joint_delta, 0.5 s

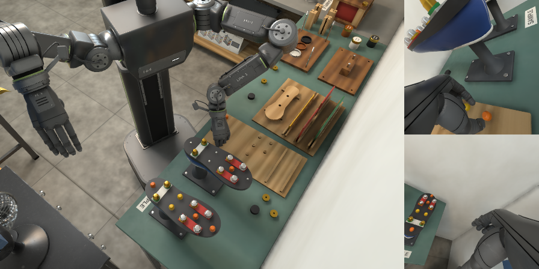R joints 6 122 24 100 -64 75 -158, 434 -368 476, 0 0 -100, 100 0 0, 81, tips 13 -10 103, 18 89 104, 3 90 105, -11 90 102, -24 88 86. L joints 99 32 -129 130 29 -61 102, 413 61 54, 0 1 -100, -94 35 0, 15, tips 13 -20 105, 13 -58 106, 6 -37 63, -8 -34 56, -18 -32 50. Torso joints 663. Base. Camera 891 -315 1015, -47 30 -83, 52 85 2

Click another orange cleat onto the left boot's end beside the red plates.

R499500501500500500500500 L453507515481472493487500t500500500i500500500m500500500l500500500 B500500500
